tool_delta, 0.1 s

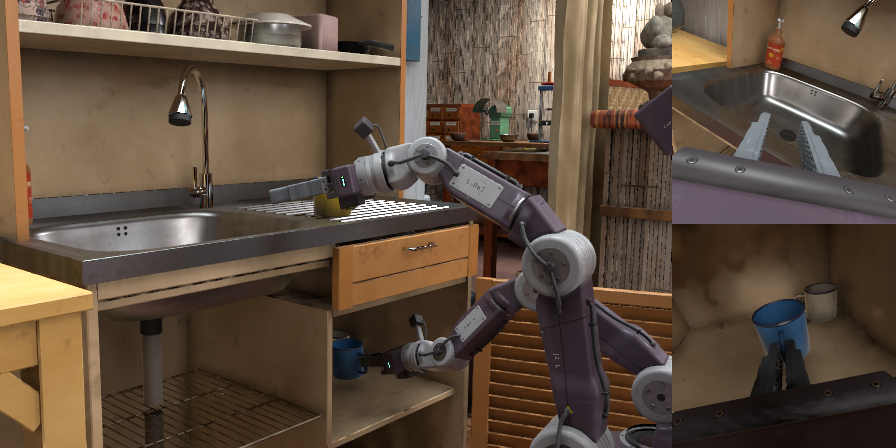R 78 568 1739, -64 29 71, 73 -6 68, 8. L -90 127 1282, -92 24 30, 31 0 95, 38. Camera 651, 0 14 99, 100 -1 0

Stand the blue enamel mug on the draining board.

R526526524494508481493 L500500500
